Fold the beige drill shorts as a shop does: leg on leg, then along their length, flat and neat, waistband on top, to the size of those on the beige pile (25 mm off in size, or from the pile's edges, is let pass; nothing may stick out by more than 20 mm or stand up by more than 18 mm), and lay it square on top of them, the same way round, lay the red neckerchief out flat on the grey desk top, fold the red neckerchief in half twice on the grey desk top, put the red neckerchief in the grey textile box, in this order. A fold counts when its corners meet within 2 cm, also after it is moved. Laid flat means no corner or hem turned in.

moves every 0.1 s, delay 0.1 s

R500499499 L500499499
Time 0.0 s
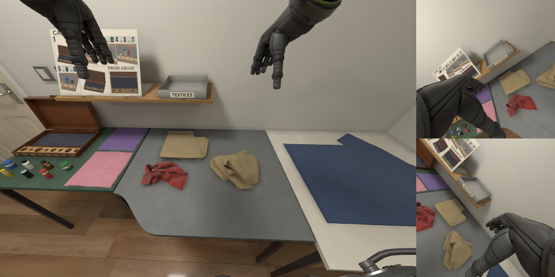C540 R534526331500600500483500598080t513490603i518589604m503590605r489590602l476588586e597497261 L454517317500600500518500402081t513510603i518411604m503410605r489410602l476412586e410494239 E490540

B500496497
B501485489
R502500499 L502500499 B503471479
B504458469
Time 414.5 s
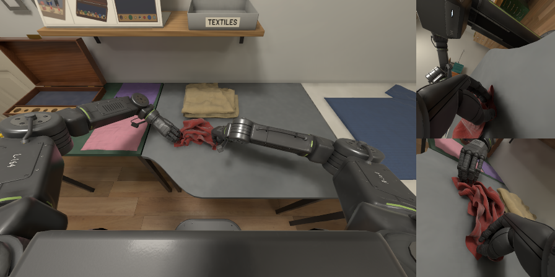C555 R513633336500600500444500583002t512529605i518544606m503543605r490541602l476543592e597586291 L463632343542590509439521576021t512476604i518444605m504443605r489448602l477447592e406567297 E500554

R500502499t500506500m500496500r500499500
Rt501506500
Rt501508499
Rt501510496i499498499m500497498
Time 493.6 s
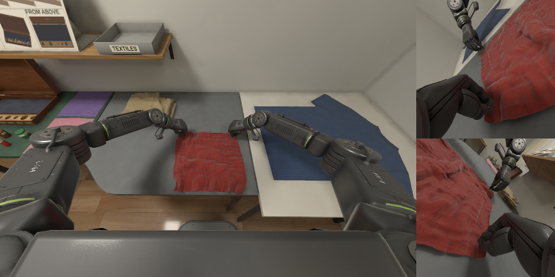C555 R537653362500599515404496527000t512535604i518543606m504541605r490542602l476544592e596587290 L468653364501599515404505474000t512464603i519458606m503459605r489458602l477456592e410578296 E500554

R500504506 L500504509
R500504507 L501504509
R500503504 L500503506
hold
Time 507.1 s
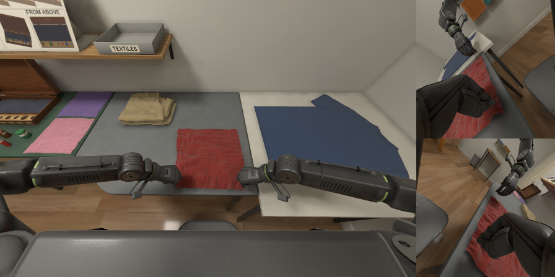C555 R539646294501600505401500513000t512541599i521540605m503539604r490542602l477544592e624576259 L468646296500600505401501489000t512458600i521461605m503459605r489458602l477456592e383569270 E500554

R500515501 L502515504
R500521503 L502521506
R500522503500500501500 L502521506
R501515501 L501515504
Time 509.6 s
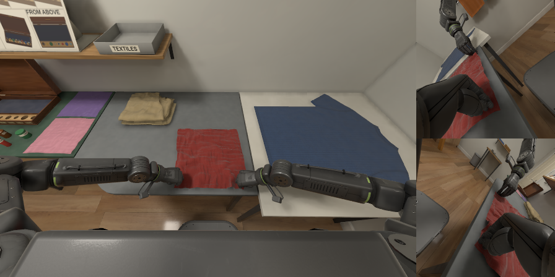C555 R539657295500600505401499513000t511544600i517542605m503539605r490538602l477540592e622581261 L469657298500600505401501489000t510453599i517464603m502460606r489462602l477460592e386575273 E500554

Lt506479487i498514492
Rt506522486i498480489
hold
Rt505522486 Lt506480487
Rt505522486
R500501500i497481490
L500501499
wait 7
R500501499
R501501499 L498501499
R502501499 L496501498
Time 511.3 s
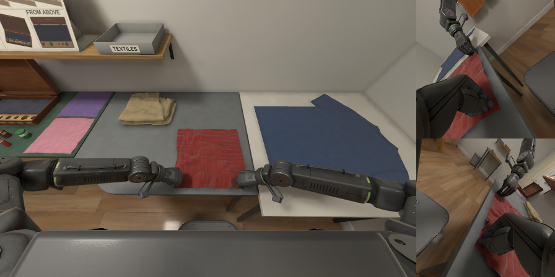C554 R540657295500600505401499513000t512546600i519541605m504539605r490538602l477540592e622581261 L469657298500600505401501489000t511452599i518463604m503462605r489462602l477460592e386575274 E500554

R504501498 L495501498
R504501498 L495501497
R504501498 L495501497
R504501499 L495501497
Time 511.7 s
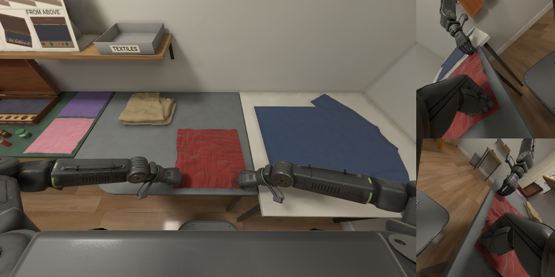C554 R541657295500600505401499513000t512546600i519541605m504539606r490538602l477540592e622581260 L467657298500600505401501489000t511452599i518463604m503462605r489462602l477460592e385574272 E500554

R504501499 L494501497
R504501499 L494501497
R504501499 L495502497
R504501499 L495502497
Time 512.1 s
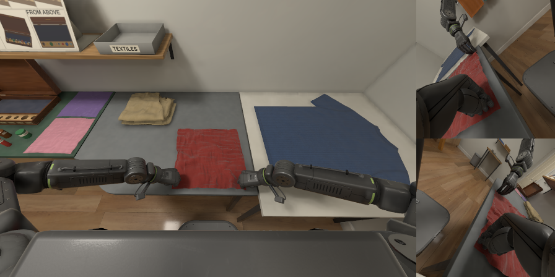C554 R542657295500600505401499513000t512546600i519541605m504539606r490538602l477540592e623580260 L466657297500600505401501489000t511452599i518463604m503462605r489462602l477460592e385573271 E500554

R504501499 L495501497
R504501498 L495501497
R504501498 L495501498
R504501498 L495501498
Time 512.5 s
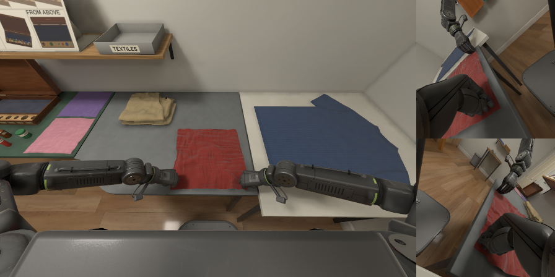C554 R543657295500600505401499513000t512546600i519541605m504539606r490538602l477540592e623579259 L464657297500600505401501489000t511452599i518463604m503462605r489462602l477460592e384572270 E500554

R504501499 L494501497
R504501499 L495501497
hold
L498501498
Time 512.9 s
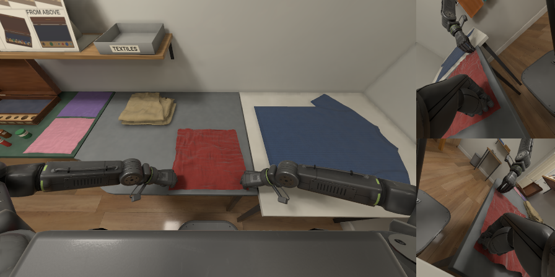C554 R544657294500600505401499513000t512546600i519541605m504539606r490538602l477540592e624578258 L462657296500600505401501489000t511452599i518463604m503462605r489462602l477460592e383572269 E500554

hold
hold
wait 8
R501489499 L499489499
R502477499 L498477499
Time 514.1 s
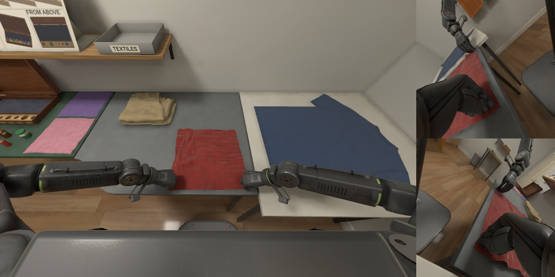C554 R545657294500600505401499513000t512546600i519541605m504539606r490538602l477540592e624578258 L462657296500600505401501489000t511452599i518463604m503462605r489462602l477460592e383572269 E500554

R503467499500501499500 L497467499
R502467499 L497467498
R502477498 L498477498
L500488499t502513505i500496501m501499500r500499500l500499500
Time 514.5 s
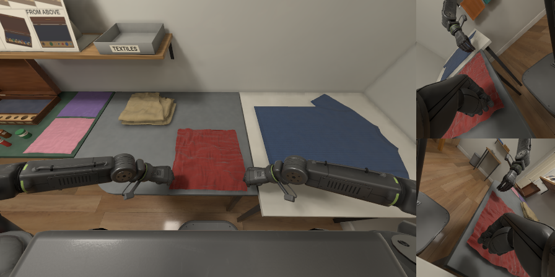C554 R546646294501600505401500514000t512546600i519541605m504539606r490538602l477540592e626573256 L461647296500600505401501489000t511452599i518463604m502462605r489462602l477460592e380567266 E500554

Rt502506497i498491496m500498497r500504500l500504500 Lt501513506i500495501m501497500r500496500l500496500
Rt501500499i499495498m500499498 Lt501502503i500501498m501500499
Rt500496501i500497499m500500499 Lt500504503i500501499m500500499
Rt500494502i500498500 L500500499t499510503i501499500m500500499
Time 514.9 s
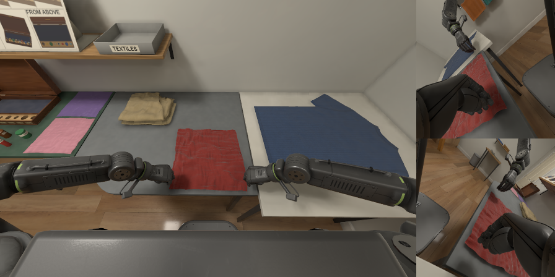C555 R546645294501600505401500514000t512544600i519543606m503541605r490542602l477543592e627572255 L461645296500600505401501489000t512452602i519459604m503459606r489458602l477456592e379566264 E500554

Rt499494501 Lt499512504i501498501m500499500
Rt499495501 Lt499509503i501500501m500500499
Ri500498500 Lt498508502
Lt498509502
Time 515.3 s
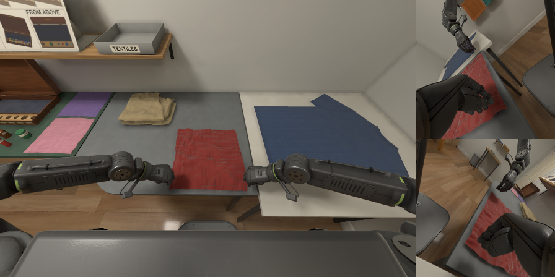C555 R546645294501600505401500514000t512542600i520543606m503540605r490542602l477544592e627572255 L461645296500600505401501489000t512454602i520458605m503459605r489458602l477456592e379566264 E500554

Rt498496501
Ri500499500 Lt498508502
Lt498507502i501500500
Rt498496501 Lt497506502
Lt497506502m501500500
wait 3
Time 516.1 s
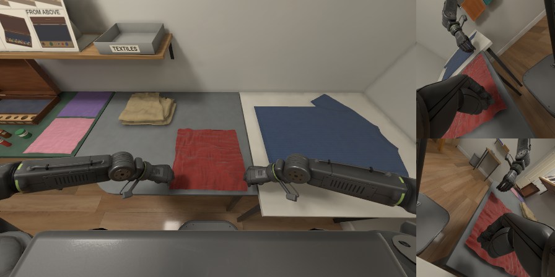C555 R546645294501600505401500514000t512541600i521543606m503540604r490542602l477544592e627572255 L461645296500600505401501489000t513455601i521460605m503459605r489458602l477456592e380566265 E500554

Rt497496501 Lt496506501
R496501507 L503502507
R488506522500499501500 L510506523
R483514532i501500500 L515514533i501499501
R484525529t497496501 L514524532
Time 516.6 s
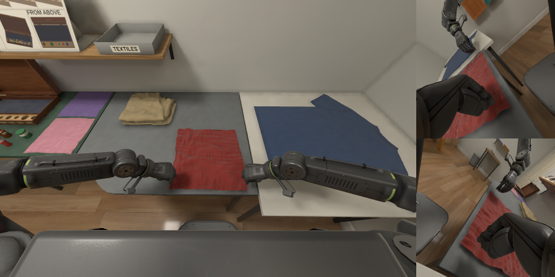C554 R544646299500600505401499513000t512541599i521543606m503539604r490542602l477544592e626574258 L463646301500600505401501489000t513455600i521460605m503459605r489458602l477456592e381567268 E500554

R490526518 L510526521500500500500
R495517506 L505518509
Ri499500500 Lm499500500
Lt495505501i501499500
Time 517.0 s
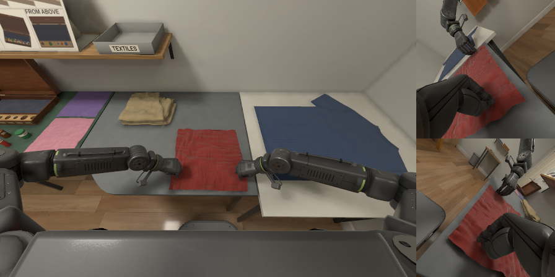C555 R540654305500600505401499513000t512540599i521543606m503539604r490542602l477544592e620581264 L466654307500600505401500489000t512456600i522460605m503460605r489458602l477456592e387572276 E500554

R500500499
hold
hold
hold
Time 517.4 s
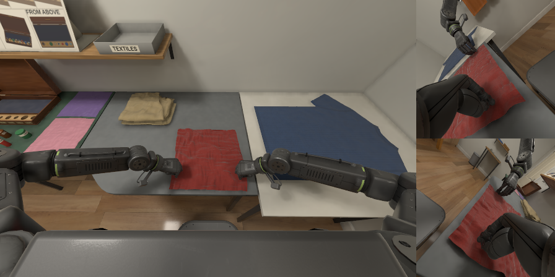C555 R540654305500600505401499513000t512540599i521543606m503539604r490542602l477544592e620581264 L466654308500600505401500489000t512457600i521461605m502460604r489458602l477456592e387572276 E500554

R500501499 L500500499
R500502499 L500502499
R500504499 L500503499
R500504500 L500504499
R500504500 L500504499m501499501
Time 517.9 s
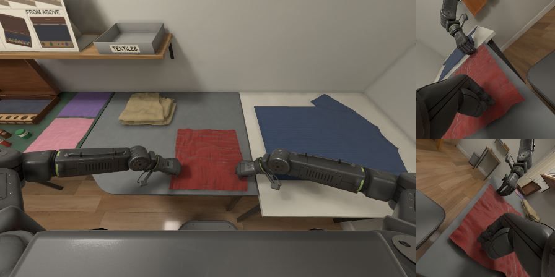C555 R540655305500600505401499513000t512540599i521543606m503539604r490542602l477544592e620582264 L466655308500600505401500489000t512457600i521461605m502460604r489458602l477456592e387572276 E500554

R500503499 L500504499
R500503499 L500504499t498494498i500506498m501506499r500504500l500504500
R500503499t497496501 L500503499t500483490i497512494m501509496
R500504499 L500503499t502477485i496515492m501511494
